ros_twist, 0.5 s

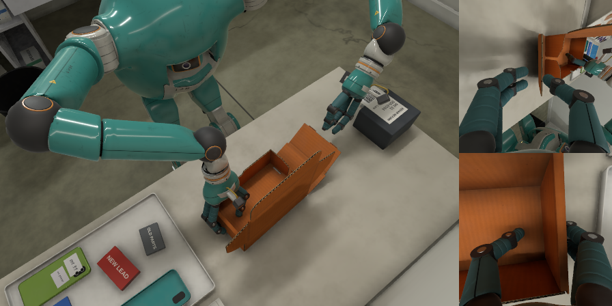R 574 -152 22, 36 -6 -93, 9 -99 10, 41, tips 0 -26 144, 12 32 147, -12 32 146. L 535 183 98, 17 -70 -69, 2 -70 72, 23, tips 0 20 145, 12 -19 147, -12 -20 146. Base. Camera 820 -270 794, -45 24 -86, 55 84 -5

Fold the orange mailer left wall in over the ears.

right_twist: {linear: {x: 0.000, y: 0.000, z: -0.002}, angular: {x: 0.00, y: 0.00, z: 0.00}}
right_gripper: {position: 0.044}
right_thumb: {thumb_x: 0.000, thumb_y: 0.000, thumb_z: 0.000}
right_index: {index_x: 0.000, index_y: 0.000, index_z: 0.000}
right_middle: {middle_x: 0.000, middle_y: 0.000, middle_z: 0.000}
left_twist: {linear: {x: 0.015, y: -0.080, z: -0.073}, angular: {x: -0.39, y: -0.13, z: -0.06}}
left_gripper: {position: 0.023}
left_thumb: {thumb_x: 0.000, thumb_y: 0.000, thumb_z: 0.000}
left_index: {index_x: 0.000, index_y: 0.000, index_z: 0.000}
left_middle: {middle_x: 0.000, middle_y: 0.000, middle_z: 0.000}
cmd_vel: {linear: {x: 0.000, y: 0.000}, angular: {z: 0.000}}
